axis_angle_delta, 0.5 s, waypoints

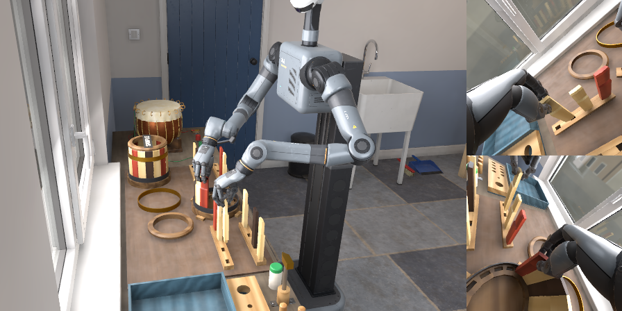R 486 62 190, 1 3 -100, 67 74 3, 12, tips 17 33 123, 25 62 124, 6 60 124, -14 43 57. L 467 335 229, 0 0 -100, -100 7 0, 5, tips 17 -35 123, 24 -57 125, 6 -56 124, -13 -42 57. Base. Camera 794 1618 980, -24 -89 -40, -97 25 3

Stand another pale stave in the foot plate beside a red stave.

right position: -0.1 -1.2 3.6; rotation: -0.10 0.08 -0.99 1.4; gripper: 2.6; thumb: 0.0 -0.8 0.0; index: 0.1 0.7 0.0; middle: 0.0 0.8 0.0; ring: 0.0 -0.2 0.9
left position: -4.0 -5.3 1.1; rotation: -0.01 -0.01 -1.00 33.6; gripper: 0.0; thumb: 0.5 -3.3 -1.7; index: -0.2 2.0 -0.9; middle: 0.0 1.7 -0.9; ring: 0.0 0.1 0.0
base: 0.0 0.0 0.0
